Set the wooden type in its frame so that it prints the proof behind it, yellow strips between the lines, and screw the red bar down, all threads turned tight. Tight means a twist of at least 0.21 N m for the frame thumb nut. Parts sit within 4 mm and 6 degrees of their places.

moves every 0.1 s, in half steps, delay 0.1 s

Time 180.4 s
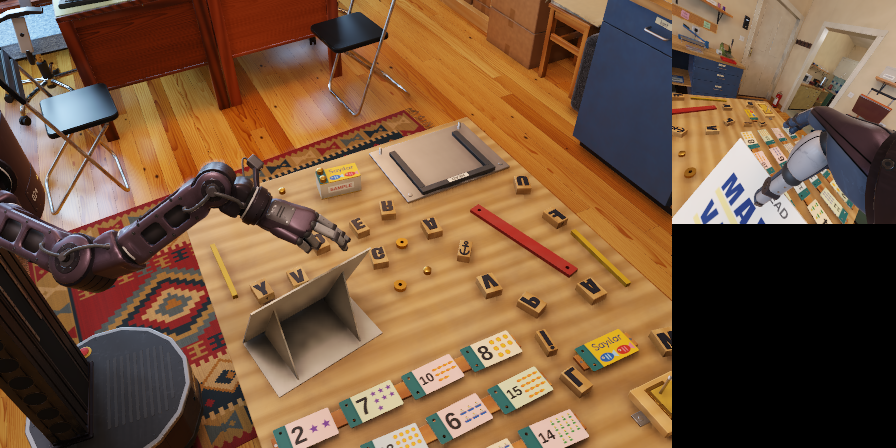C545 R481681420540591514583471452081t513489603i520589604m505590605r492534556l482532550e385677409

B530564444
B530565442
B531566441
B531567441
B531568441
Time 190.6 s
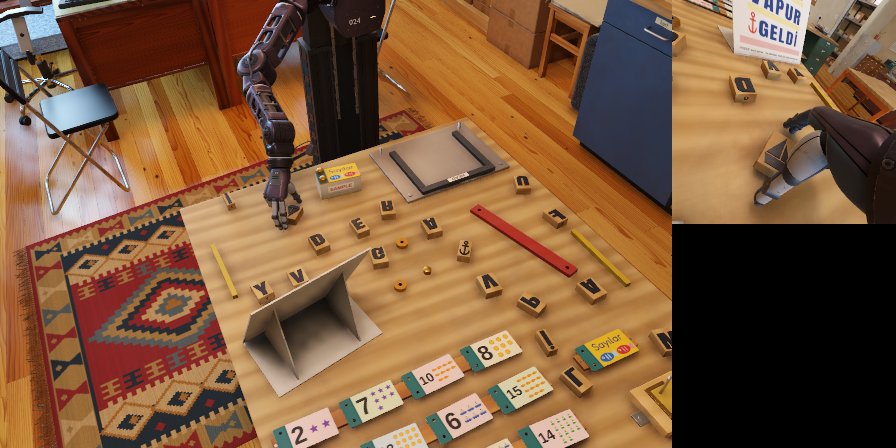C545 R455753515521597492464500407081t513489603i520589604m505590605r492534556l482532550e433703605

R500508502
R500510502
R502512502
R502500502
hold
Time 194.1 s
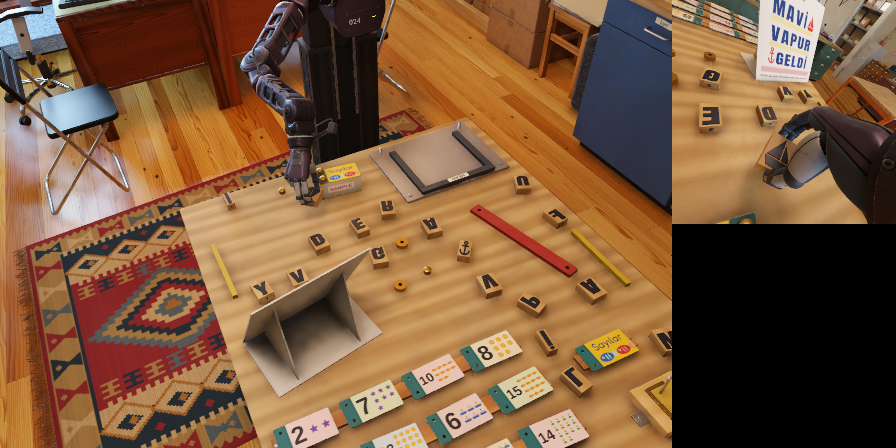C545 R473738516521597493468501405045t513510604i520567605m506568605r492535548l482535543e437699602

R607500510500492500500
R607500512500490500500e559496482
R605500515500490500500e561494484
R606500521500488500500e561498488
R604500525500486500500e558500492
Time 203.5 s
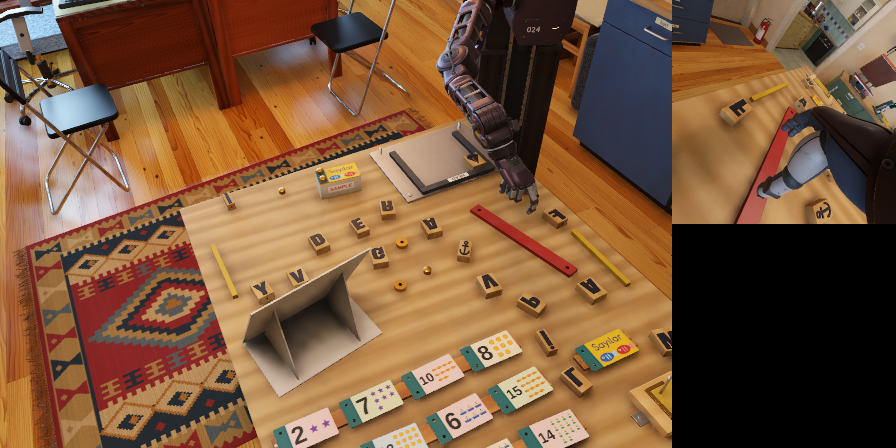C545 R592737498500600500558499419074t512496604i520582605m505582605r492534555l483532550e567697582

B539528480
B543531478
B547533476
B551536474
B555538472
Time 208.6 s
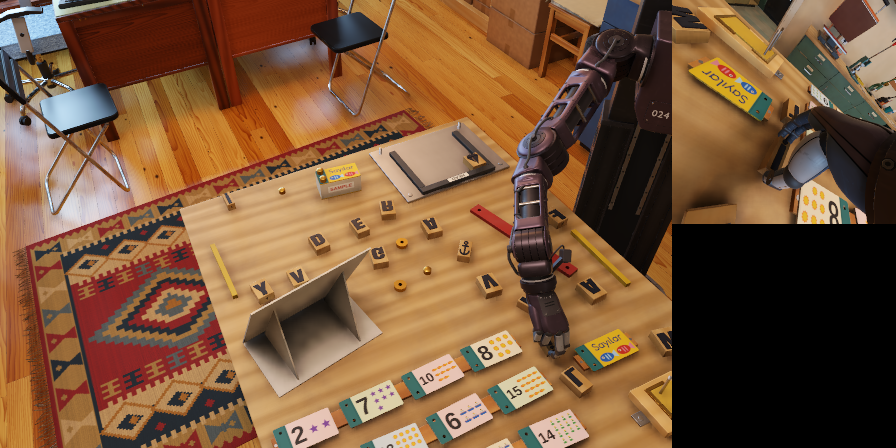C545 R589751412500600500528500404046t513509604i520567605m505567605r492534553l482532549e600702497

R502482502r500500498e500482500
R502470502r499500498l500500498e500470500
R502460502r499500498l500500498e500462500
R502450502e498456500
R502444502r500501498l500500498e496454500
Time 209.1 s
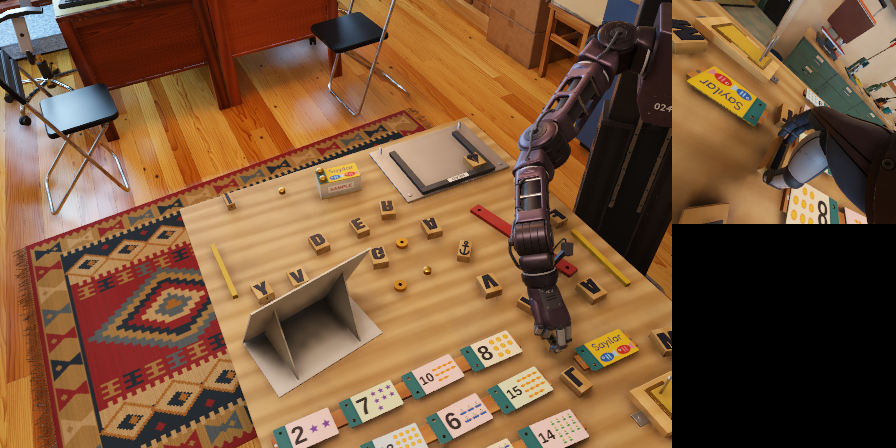C545 R589745412500600500528500404045t513509604i520567605m505567605r492534550l483533546e599696497

R504450502e498456500
R504454500e500456500
R504460500t501515498r500501498l500501499e500460498
R502462502e500464500
R502460502e500462500
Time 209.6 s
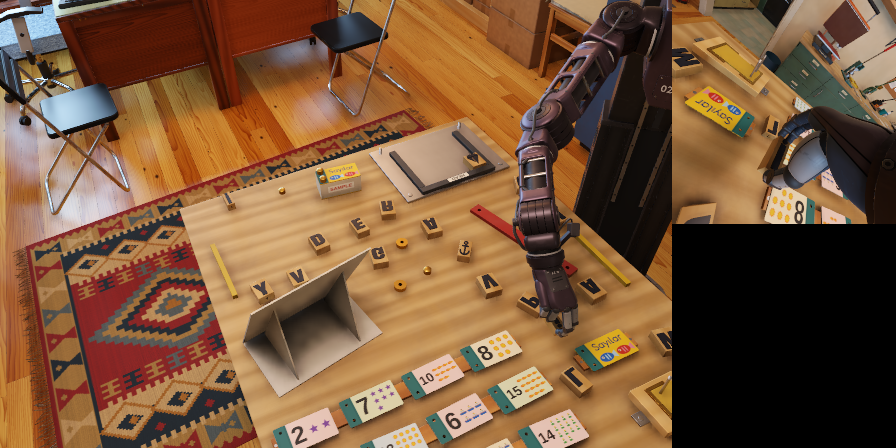C545 R589732412500600500528500404045t513509604i520567605m505567605r492535548l482533544e599684497

R502460502e502462500
R502458502e502460500
R504458502e502458500
R504454502e500454500
R504454502t501514499l500501500e500454500
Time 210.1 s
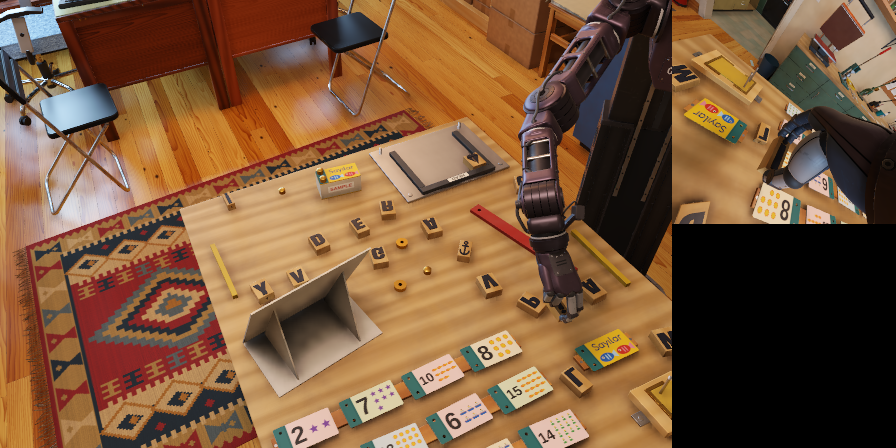C545 R589721412500600500528500404045t513509604i520567605m505567605r492536547l482534543e599673497

R502454502i499493500e500454500
R502454500e500456498
R502460500r500501500e500462498
R504466502e502468500
R504472502e504466500
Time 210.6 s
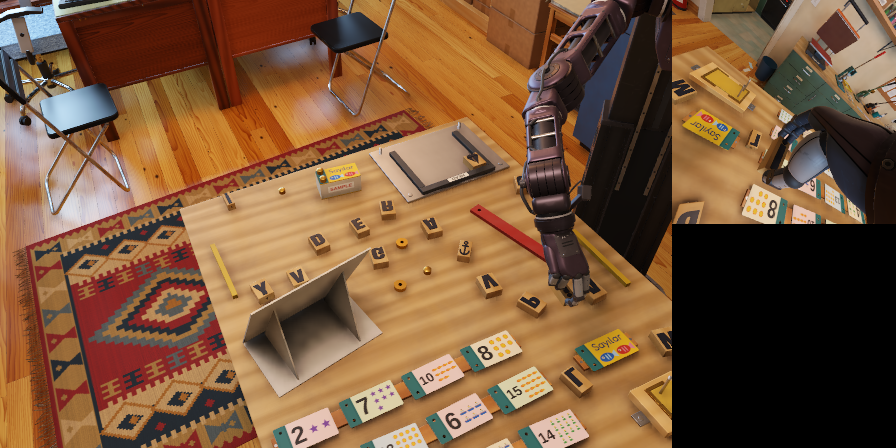C545 R589710412500600500528500404045t513509605i520567606m505567605r492536547l482535543e599661497

R502484502e504476498
R502494502e504492498
hold
hold
Rt500513499i500494499m500494499
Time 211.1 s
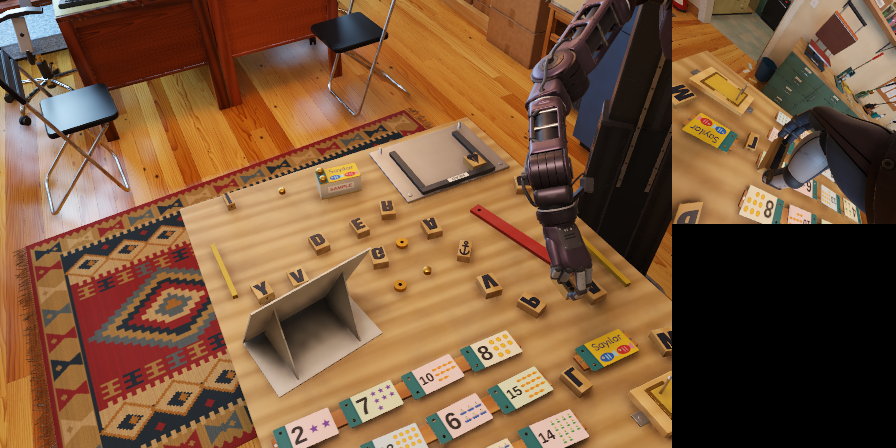C545 R589706412500600500528500404045t513509605i520567606m505567605r492537547l482535543e600656497

hold
R497502512
R484510529t500514498
R470522552500498500500
R459530573
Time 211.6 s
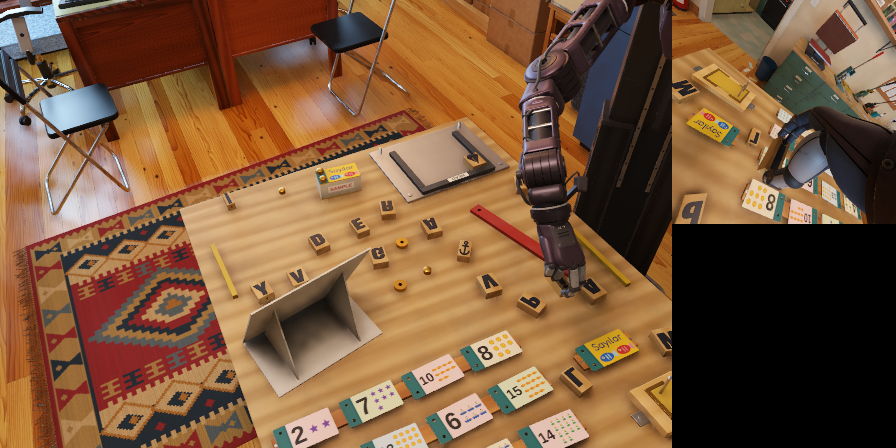C545 R586708416500600500528500404045t512509604i520567605m505567605r492537547l482535543e597658500

R460534585500498500500
R462538591500498500500
R471540594500496500500t501513499
R479540594t501512499
R485540595
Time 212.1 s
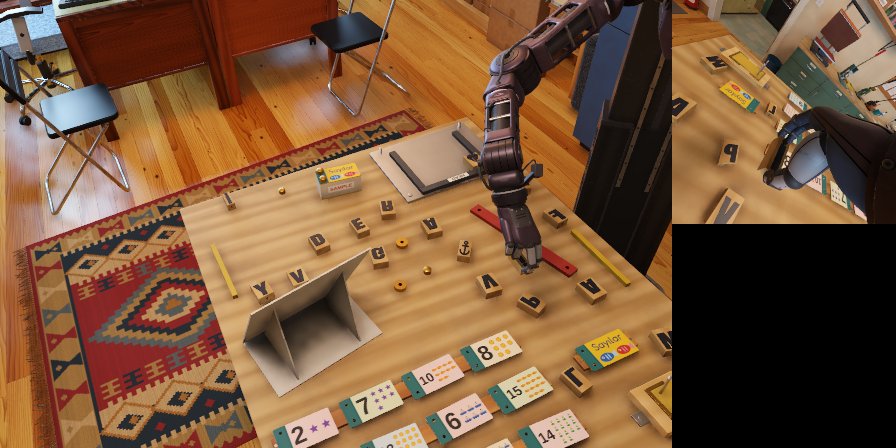C545 R576719439500600500530500405045t512509604i520567605m505567605r492537547l482535543e585666522

R491538597500498498500e474504590
R501540598500496500500e478496590
R509540596500496500500
R515540597
R521536593
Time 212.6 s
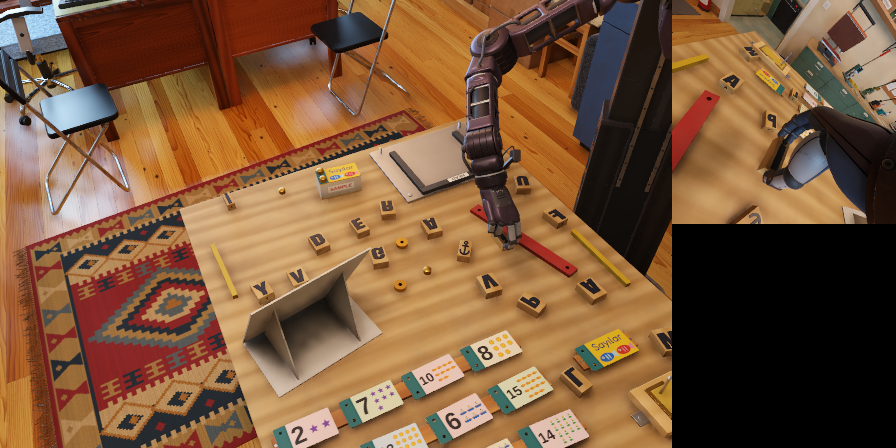C545 R575730466500600499532500405045t513509604i520567605m505567605r492537547l482535543e579667547

R524532583502498500500
R520524561
R515514535
R507506514
R504500502500498500500
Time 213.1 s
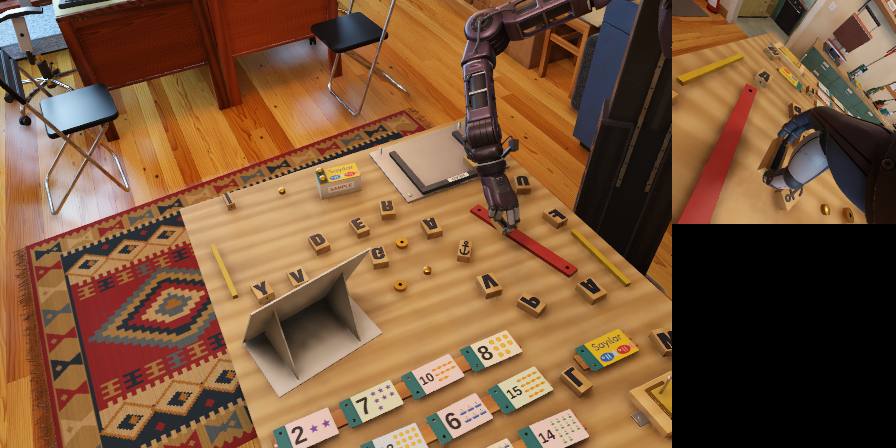C545 R579737483500600500533500406045t513509604i520567605m505567605r492537547l482535543e578664562

hold
hold
R502470500
R502442500
R502434500
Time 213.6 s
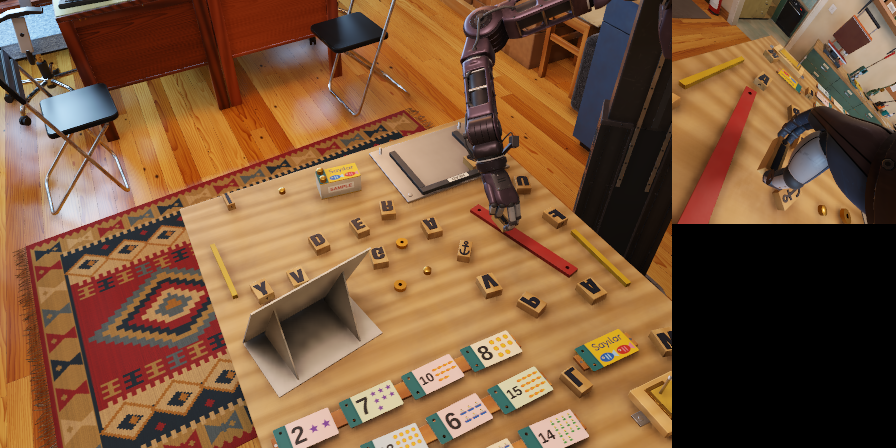C545 R579732483500600500534500406045t513509604i520567605m505567605r492537547l482535543e577662563

R502444500
R502464498
Rt502512499
R502498500
hold
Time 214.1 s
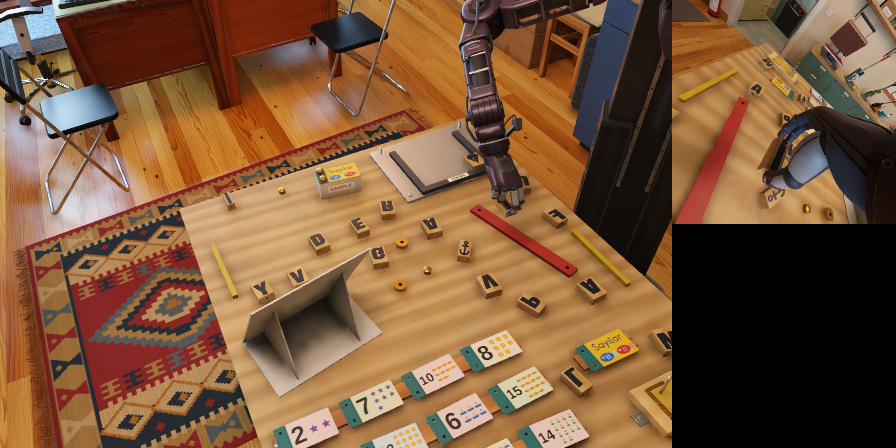C545 R579723482500600500534500406045t513509604i520567605m505567605r492537547l482535543e575656565

hold
hold
R502500498
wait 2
R502500500
hold
Rt500513499
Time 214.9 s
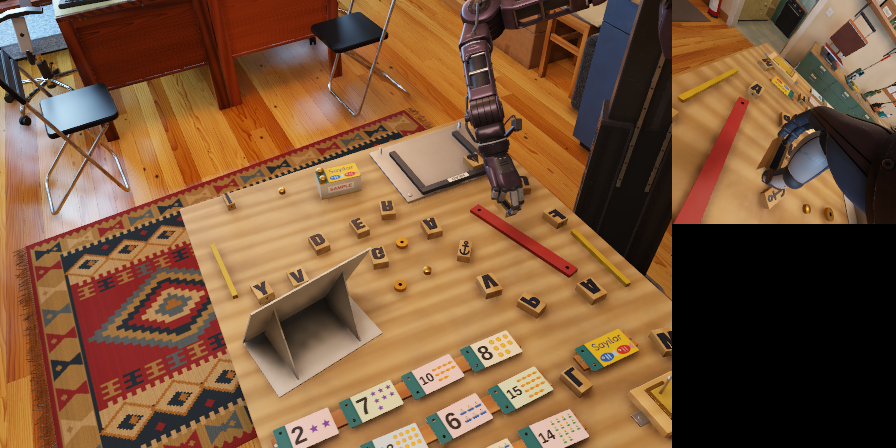C545 R579723482500600500534500406045t514509604i520567605m505567605r492537547l482535543e575656565

R504500500
R506502500
R508506501500496500500
R510510505500494500500e506516506
R513516511500492500500e511526511
R515522517500490500500e515532515
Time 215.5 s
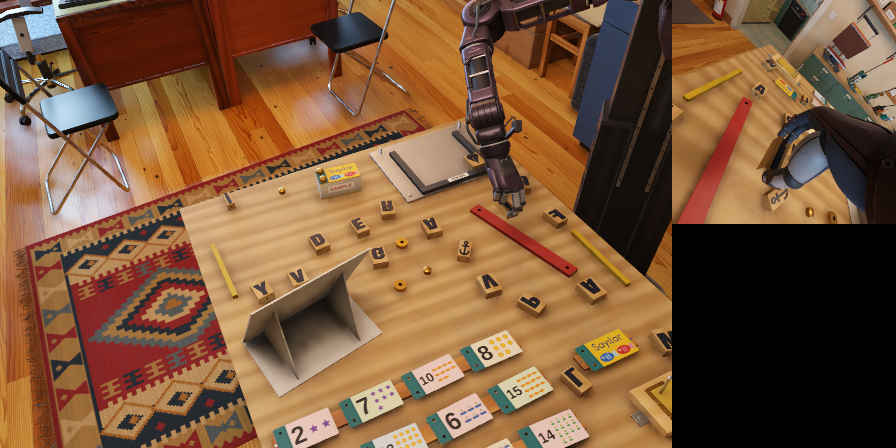C545 R580725483500600500537500407045t513509604i520567605m505567605r492537547l482535543e576658565

R514526523500490500500e520534521
R510528533500492500500e522534529
R507530546500494500500e525532538
R502530554500494500500e527528544
R495528565e532524550
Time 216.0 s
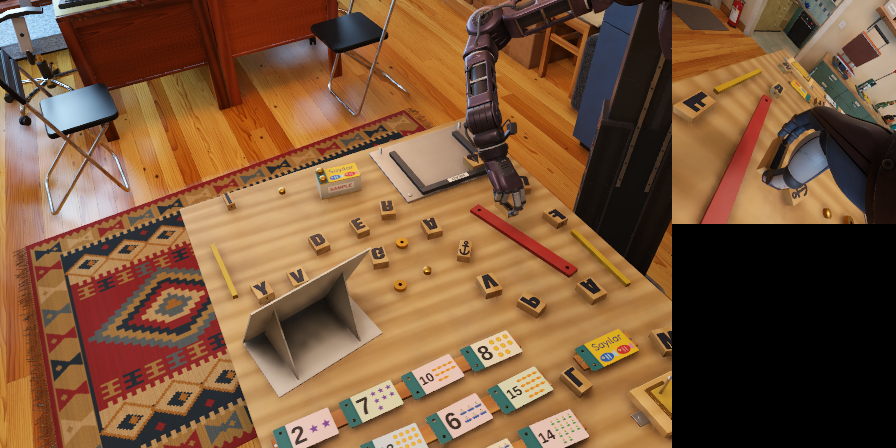C545 R582733493500600500544500410045t513509604i520567605m505567605r492537547l482535543e581666572

R489528575e536520558
R484526585e540516561
R479522596502502502500e543510565
R475516604502504502500e547504567
R474510612502504500500t499513499e549500565
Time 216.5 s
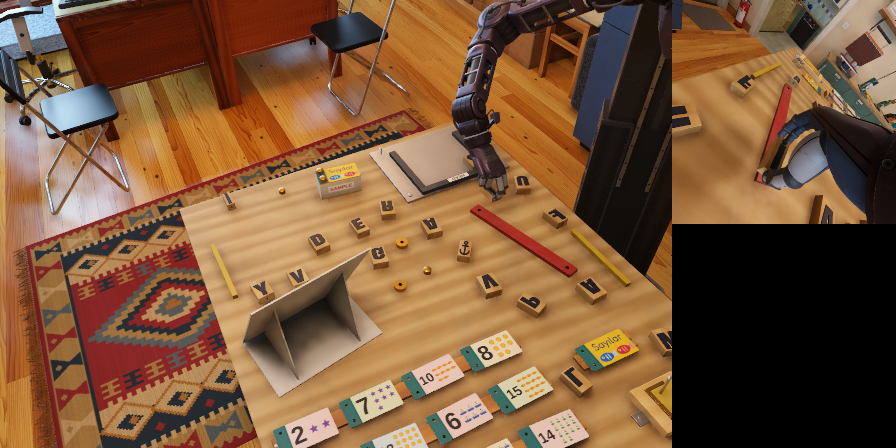C545 R578740516500600500544500410045t513509604i520567605m505567605r492537547l482535543e591671588

R476504612502504500500e546494559
R478498608502504500500e542490551
R479492596500504500500
R482490582
R488490561502502500500
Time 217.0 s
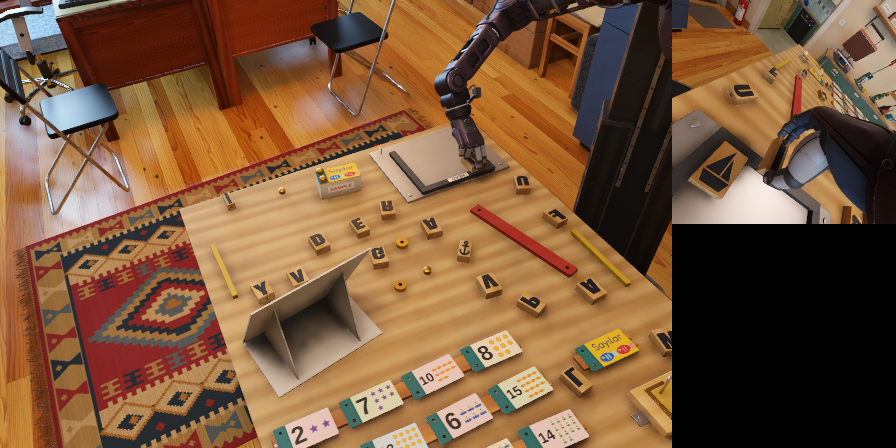C545 R571739545500600499541499409045t512509604i520567605m505567605r492537547l482535543e604670604

R493494537
R499498512
R500498500
hold
hold
Rt502513499
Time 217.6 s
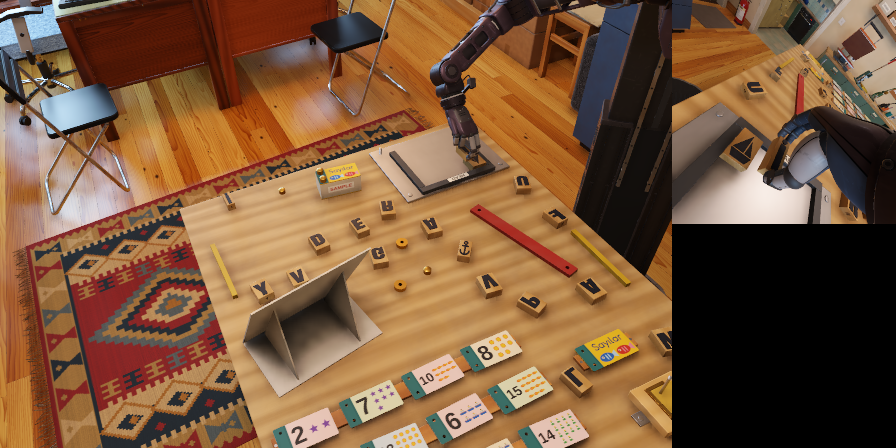C545 R569738552500600500540500408045t512509604i520567605m505567605r492537547l482535543e606668607

hold
hold
R502500494
hold
hold
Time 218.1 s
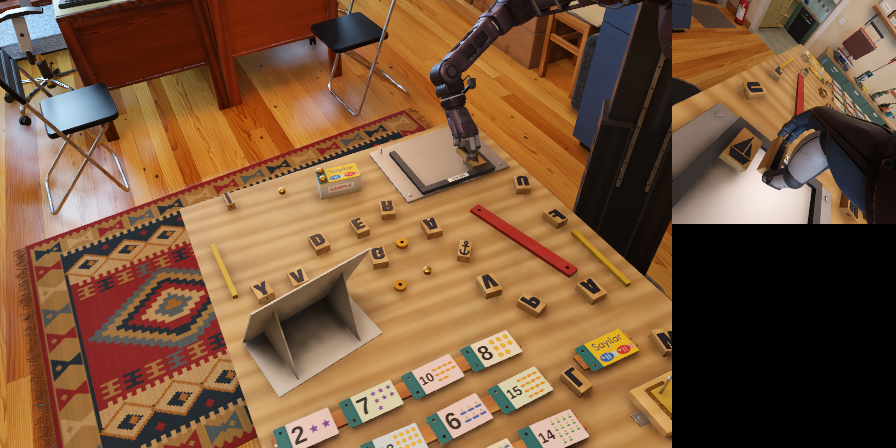C545 R569738552500600500540500408045t513509604i520567605m505567605r492537547l482535543e606668607

hold
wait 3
R500526500502500498500
R502550502504498498500
R504550500
R506538498
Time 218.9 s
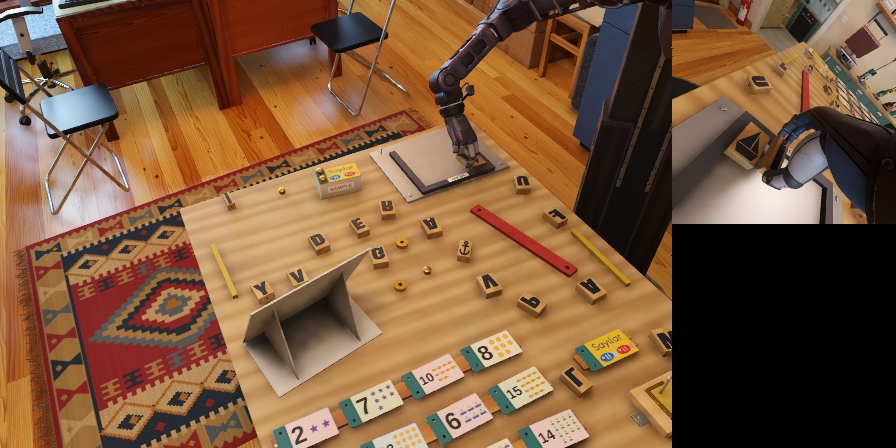C545 R570745552502600502541501409045t513509604i520567605m505567605r492537547l482535543e606671605

R508520495500500500500
R510508497
R508502497
Rt500515499m500494499
Rt500516499
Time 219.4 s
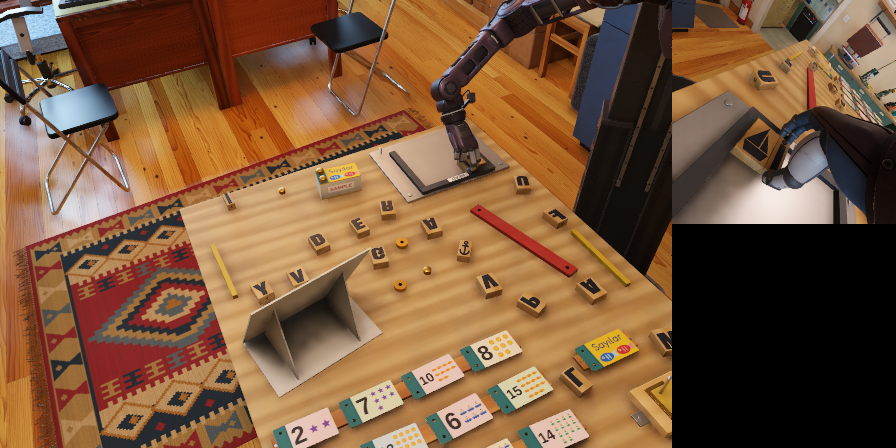C545 R571749552501600501541501409045t513508604i520566605m505566605r492537547l482535543e606674603

Rt500517498i499494499m500494499
Rt500513499i499495500m500495499
Rt500504500i500499500m500498500
R504498498t500499500i500501500m500501500
R502496498t500497500i500504500m500504500
R502492498t500495500i500506500m500506500
R502474498t501486499i500516500m500516500r500498502l500500501
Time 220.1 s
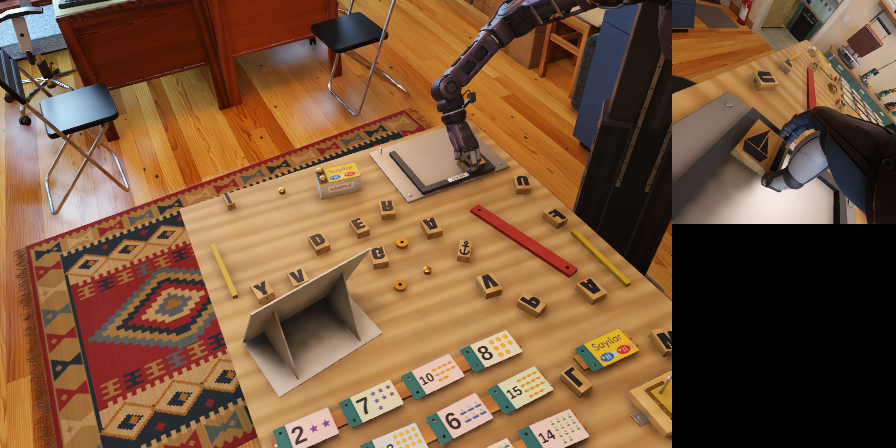C545 R571749552502600501541501409050t512505605i520568605m505568605r492537547l482535543e607673603

R501458492t500489500i500513500r500499503l501498504
R499454462500502502500t500494500m500510500r500498505l500499503
R499456430498504504500r500499503l501498503e475484492
R497470408496504506500t500502500r500500502l501499503
R499486398496504506500r500500502
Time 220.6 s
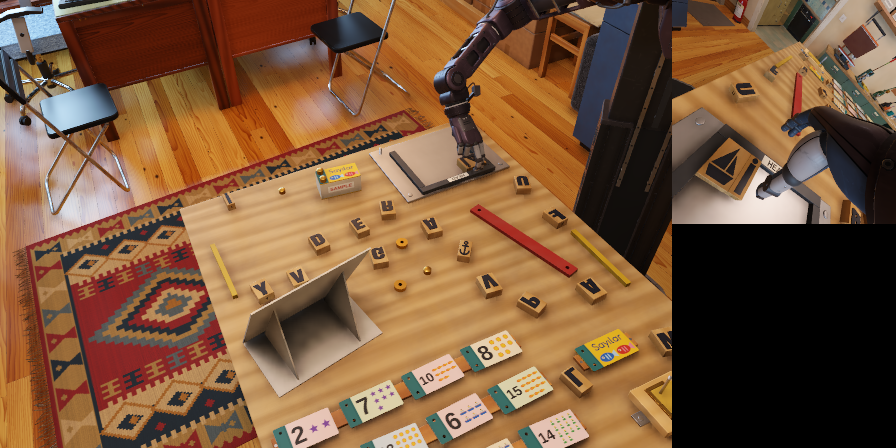C545 R571738542499600501539501408075t513495605i520582605m505583605r492534552l482533547e604669604

R498494394496504506500
R498498392496504506500r500500502l500500501
R498500392497504508500r500500502l500500501
R498498392497504508500
R499498396496504506500
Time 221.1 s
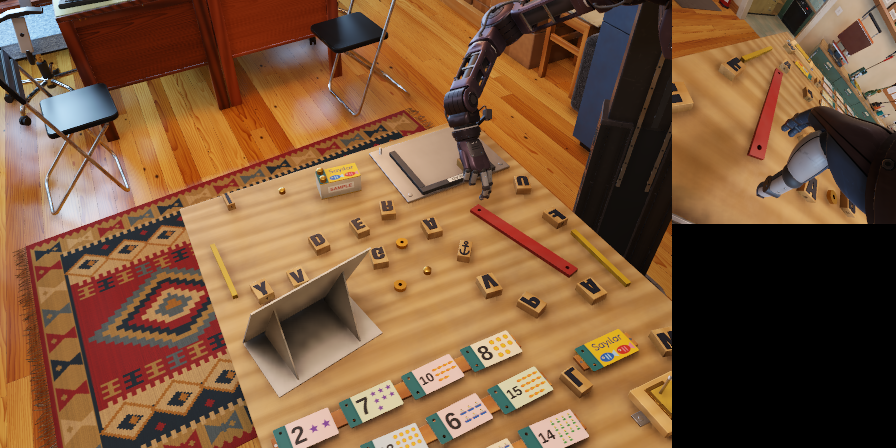C545 R570738513493600499536501407074t513496604i520582605m505583605r492534555l482532549e594673591

R499500396496504506500r500499501
R498500394497504508500
R498498394497504508500
R500498392495504508500
R500500394497504508500
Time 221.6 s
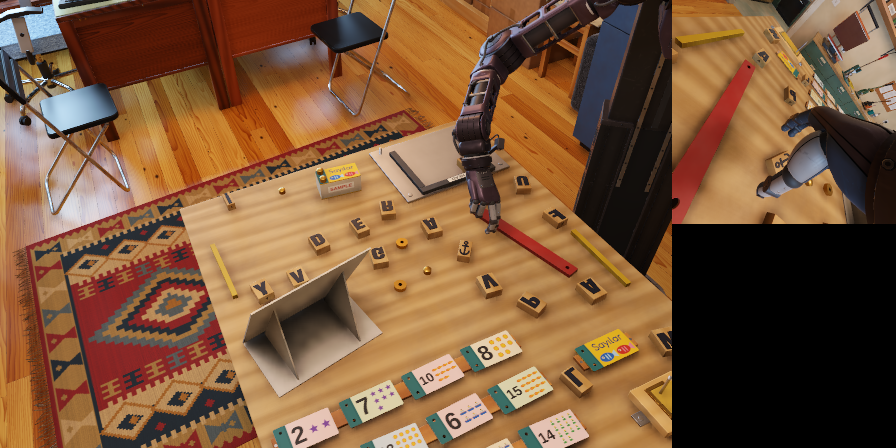C545 R568738484486599496532501405074t513496604i520582605m505583605r492533556l482532550e590681569

R499502396497504508500
R499504396496506506500
R499516400496504506500
R500528410497504508500
R502536438
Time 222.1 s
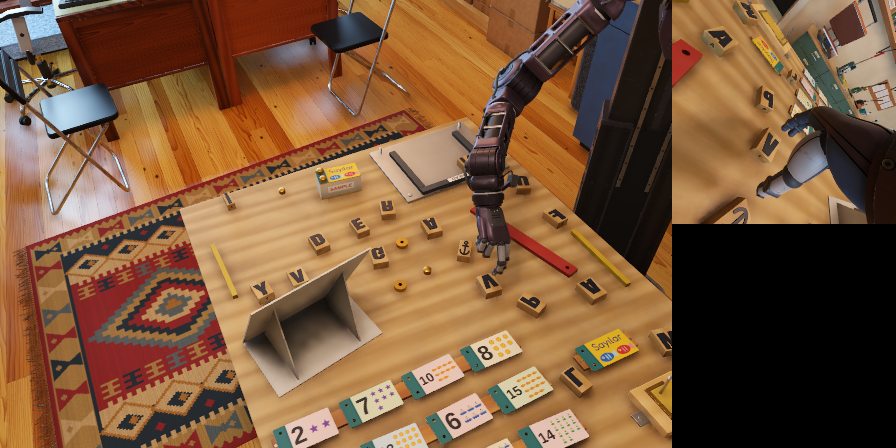C545 R567740456480598495528500404074t513496604i520582605m505583605r492533556l482532550e594687542

R504538470
R503524492498500502500
hold
hold
hold
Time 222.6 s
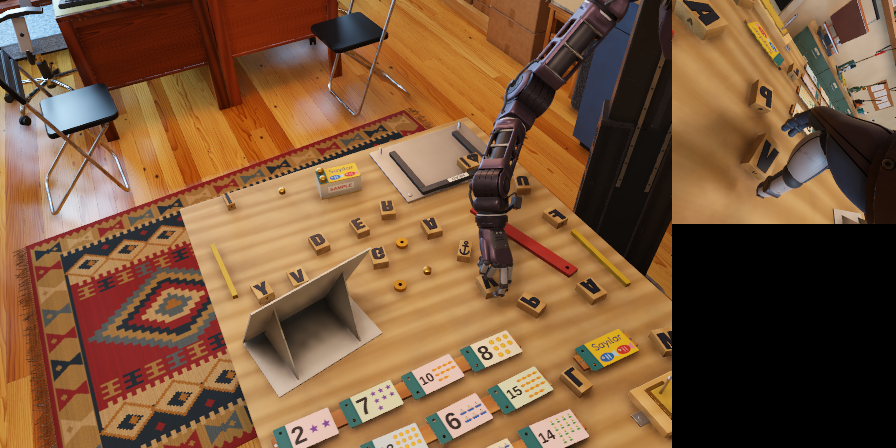C545 R567747449478597494528500404074t513496604i520582605m505583605r492533556l482532550e598687531

R502500502
R502500504
R500500506
hold
hold
hold
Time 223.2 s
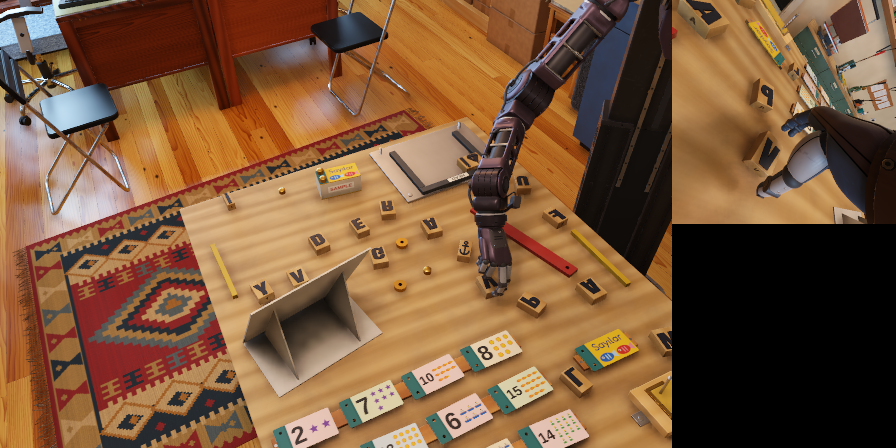C545 R567747450478597494528500404074t513496604i520582605m505583605r492533556l482532550e598687532

R506516502t500511500i500490500m500489500
R506532504t500512500i500489500m500488500
R504524504t500511500i500489500m500488500
R502508502500498500500t500502500i500501500m501500500
Rt500505500i500498500m500497500r500500499
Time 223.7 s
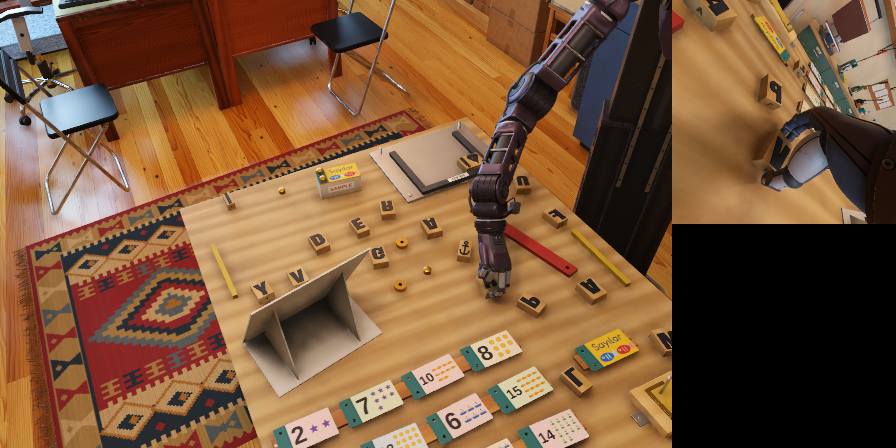C545 R567752451478597494528500404051t513507605i520571606m505571605r492533556l482532550e599688530

R504498502500500500500t500511499i500495499m500494499r500500498l500501498
Rt501516498i500490499m500490498r500500497l501500498
Rt500499500i500499500m501500500r500500501l500500501
R502498500t500504500i500498500m500498500r500500501l500500501
Rt500511499i499496500m500495499r500501499l500501500
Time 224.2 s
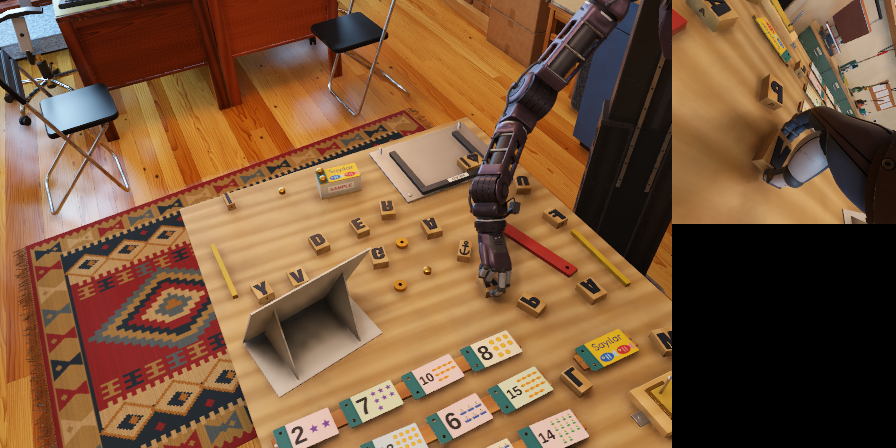C545 R568752451478597494528500404046t513511604i520570605m505569605r492533554l483533548e599688530

Rt501517498i499493500m499492499r500500497l500500498
Rl501500498
Ri500492500m500491499r500500498l500500498
Rr500500498l501500498
Ri500492499r500500498
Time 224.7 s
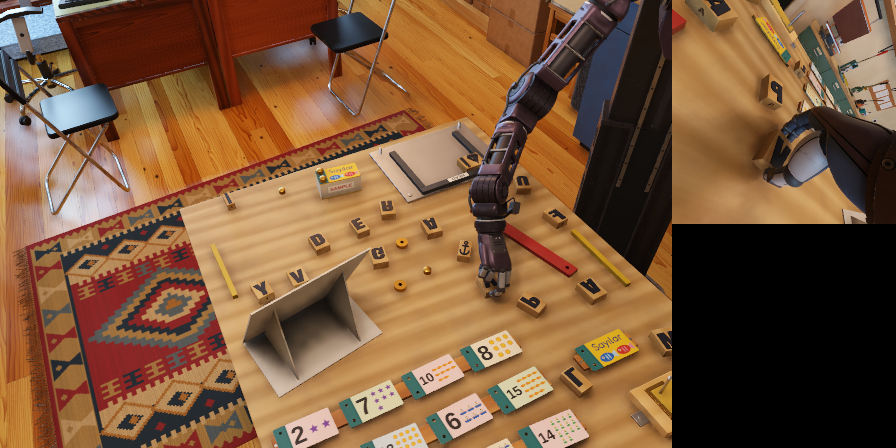C545 R568752451478597494528500404045t513511605i520569606m505569605r492534552l482533547e599688530

Rr500500498l500500498
R502498500
R502496500t501516497r500500498l500500498
hold
hold
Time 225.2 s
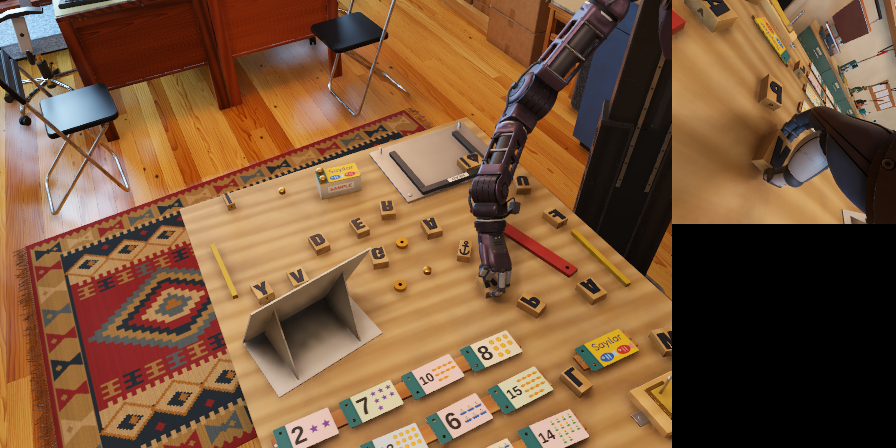C545 R568751451478597494528500404045t513511605i520569605m506569605r492534549l482533544e599688530

Rr499501499l500501499
hold
R502486504
R503462510
R500444532t501516498r500501499l500501500
R498438562500498500500
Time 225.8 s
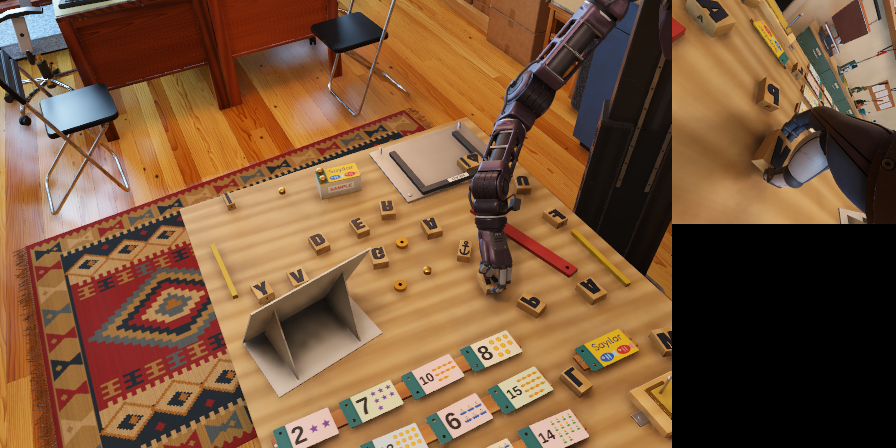C545 R568748451478597494528500404045t513511604i520569605m506569605r491534548l482534543e598688533

R498448588500496500500
R497470604500496500500
R498486608500496500500
R498494610500496498500
R496500611500496498500e495466601
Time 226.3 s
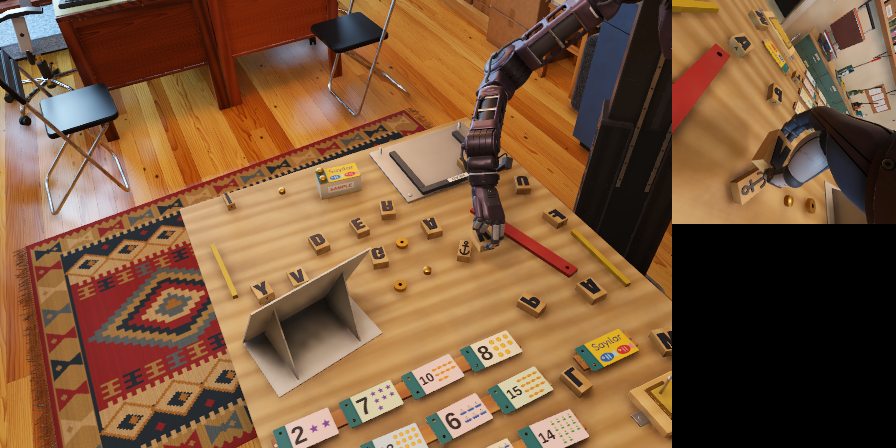C545 R567737475478597493531500405045t513511604i520569605m506569605r491535547l482535543e591684560

R496500611500496500500e501462594
R498500608502496500500e504458588
R498500606502496500500
R496500609500496500500
R496500611500496500500
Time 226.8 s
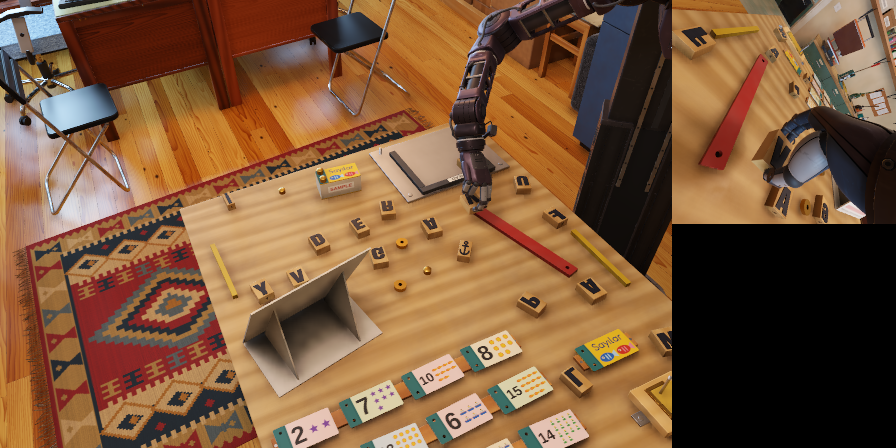C545 R565737505479597492534500406045t513511604i520569605m506569605r491535547l482535543e591673586

R496502611502496500500
R498502608502496500500
R498506608502496500500
R498510608
R498516590502498500500
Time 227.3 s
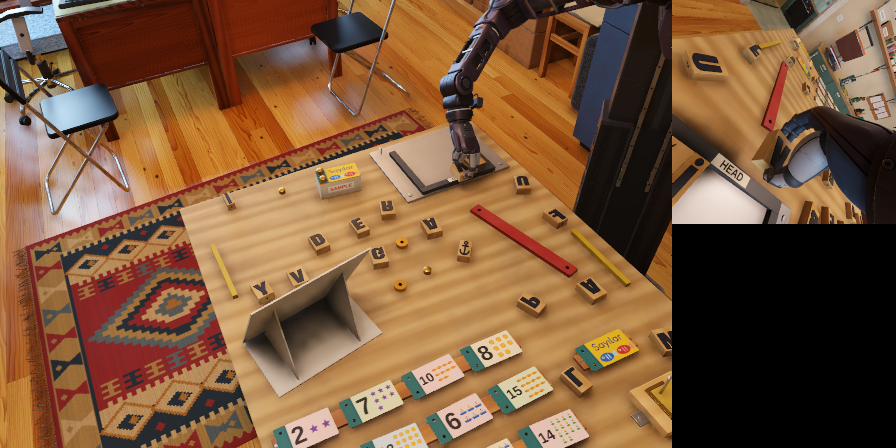C545 R564737535479597491538499407045t513511604i520569605m506569605r491535547l482535543e602667604

R499524564502498500500
R498522534
R501512510
hold
R502500498
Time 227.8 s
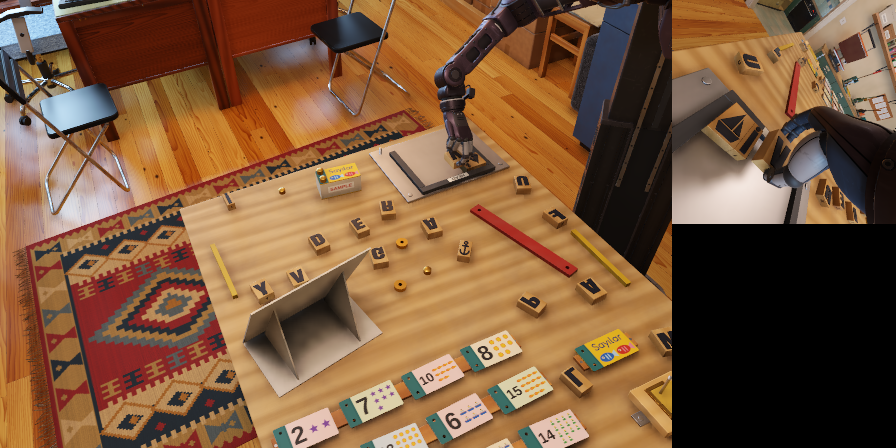C545 R563742550479597491539500408045t513511604i520569605m506569605r491535547l482535543e609669608

hold
hold
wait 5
R500500496
R500500494
hold
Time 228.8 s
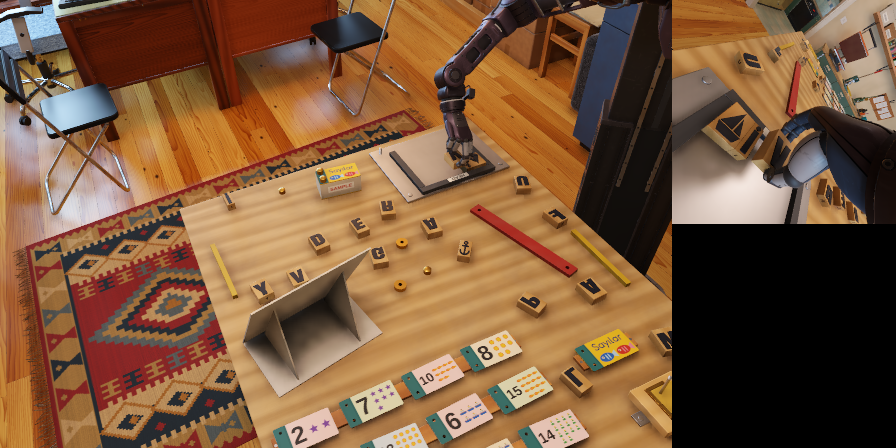C545 R563742550479597491539500408045t513511604i520569605m506569605r491535547l482535543e609669608

hold
R502498498
R502500498500498500500
R502514500502496500500
R500528500504496498500
R502530498
R506524496
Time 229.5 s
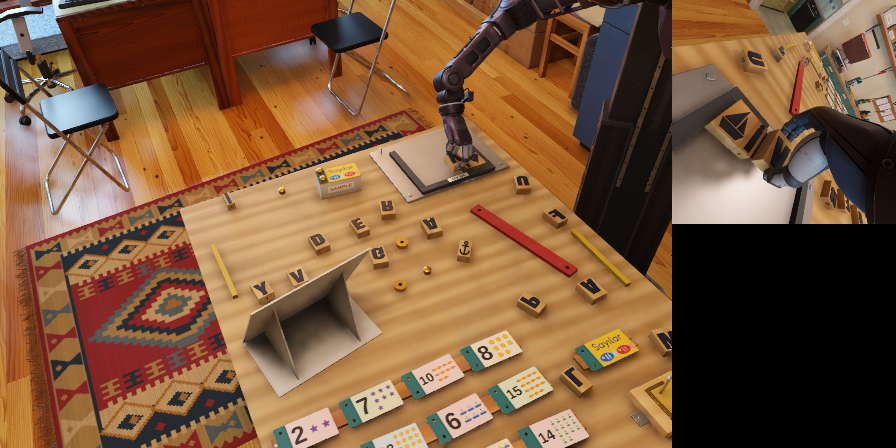C545 R563745550480598492541501409045t513511604i520569605m506569605r491535547l482535543e608671606

R510514495
R510504497t502516498m499492498r500501499
hold
hold
R504500498
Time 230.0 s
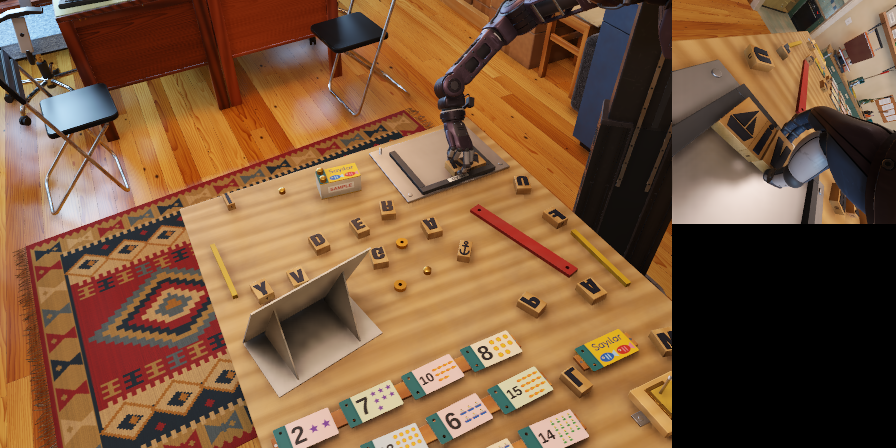C545 R564749550480598492541501409045t513511604i520569605m505568605r492536547l482535543e609673605

hold
Rt502513499i500495500m500494499
R504498498t501504500i500498500m500498500
R504496498t500499500i500501500m500501500
R504494498t500497500i500504500m500503500
R502488498t500496500i500506500m500505500
R502470498t501486500i500514500m500514500r500499503l500500501
R503454492t500488500i500511500m500512500l500498505e491468517
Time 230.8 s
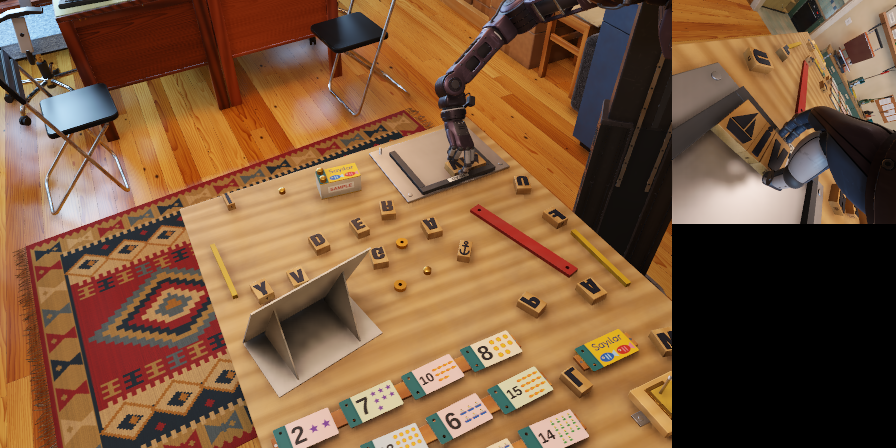C545 R564747550481598492541501409052t512507605i520572605m505571605r492536547l482535543e609672606

R521454458500498498500r500498506l500499503
R539464425502498496500r500499503l501498503
R547480406504500496500l501499502
R549490400502500494500t500501500m501500500r500500502l501499502
R549496400500498494500
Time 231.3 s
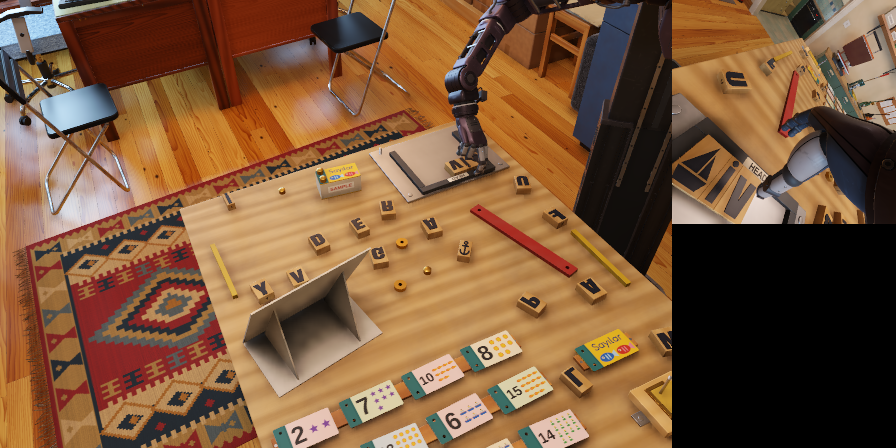C545 R571738536483598494542502409075t512495605i520583605m505583605r492534552l482533547e603666606

R551498400502498496500l500500501
R551498400502500496500r500500502l500500501
R551498402502500494500l500500501
R551498400502500494500
R551500402502500494500r500500501
